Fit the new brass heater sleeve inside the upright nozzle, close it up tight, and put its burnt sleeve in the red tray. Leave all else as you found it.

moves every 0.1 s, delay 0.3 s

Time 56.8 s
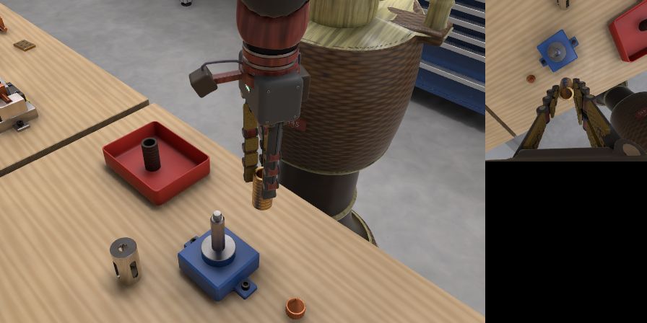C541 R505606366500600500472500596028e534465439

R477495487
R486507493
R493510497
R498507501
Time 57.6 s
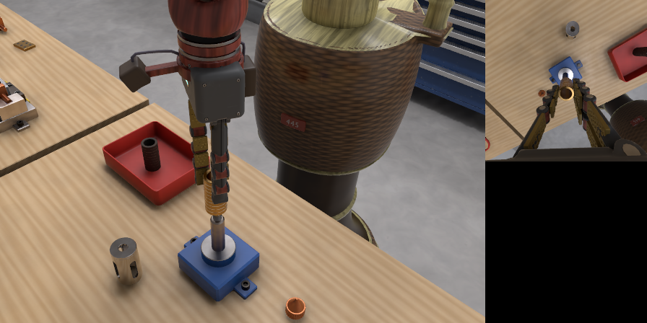C541 R492601358500600500472500596028e528468435

hold
R500502502
R500507502
R500511502
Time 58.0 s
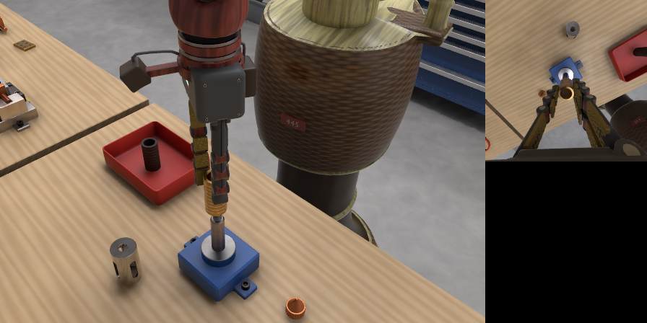C541 R492601358500600500472500596028e528468434

R500512501
R500514501
R500516502
R500520502
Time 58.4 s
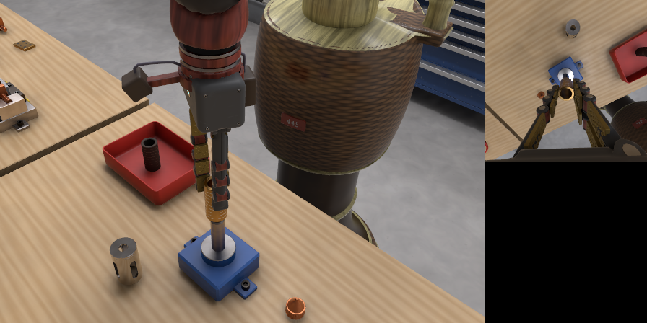C541 R492606358500600500472500596028e527470433

R499521502
R499522502
R499520502
R499514502
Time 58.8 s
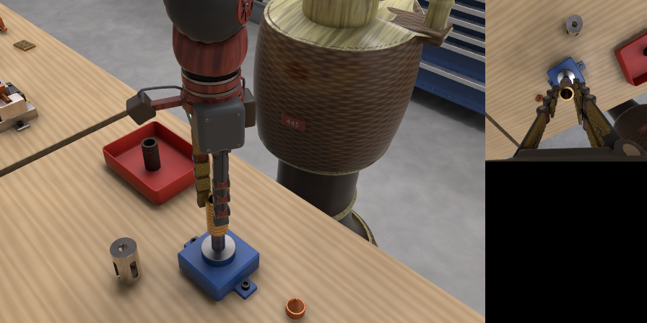C541 R492613358500600500472500596029e525473430

R499508502500500500513
R499503502
hold
hold
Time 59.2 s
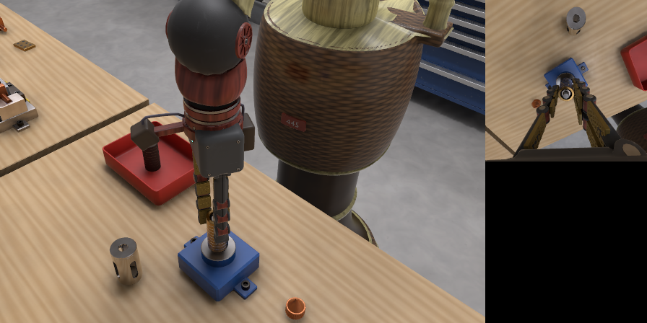C541 R492621358500600500472500596029e524477426

hold
hold
hold
hold
